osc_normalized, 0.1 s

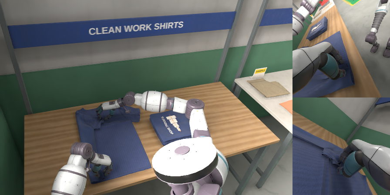R 867 -404 37, 30 19 -93, 79 50 36, 25, tips 21 35 153, 30 80 154, 6 81 155. L 592 -30 36, 6 9 -99, 50 86 11, 25, tips 21 -35 153, 30 -80 154, 6 -81 154. Base. Camera 49 607 1262, 34 -70 -62, -87 -49 8

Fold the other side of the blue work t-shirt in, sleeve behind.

[-0.011, -0.015, 0.001, -0.015, 0.021, -0.005, 0.59, 0.000, 0.000, 0.000, 0.000, 0.000, 0.000, 0.000, 0.000, 0.000, -0.005, -0.010, -0.001, -0.032, 0.019, 0.001, 0.58, 0.000, 0.000, 0.000, 0.000, 0.000, 0.000, 0.000, 0.000, 0.000, 0.000, 0.000, 0.000]
